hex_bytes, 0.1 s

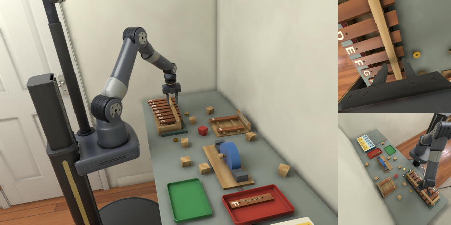R -36 642 1398, 0 100 -1, 98 1 18, 42. Base. Camera 737, -4 45 89, 100 9 0

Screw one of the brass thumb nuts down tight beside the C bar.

7B18D38108007FC71C99C800800800
